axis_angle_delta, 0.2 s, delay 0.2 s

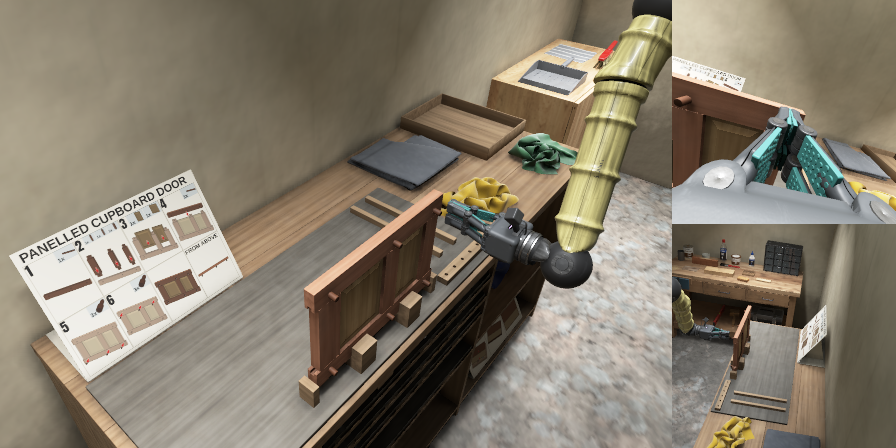R 772 -79 294, 94 -33 0, -33 -94 0, 0. Base. Camera 680 794 918, 30 -73 -61, -93 -38 0

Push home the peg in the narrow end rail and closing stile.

position: 0.3 0.0 0.0
base: 0.0 0.0 0.0
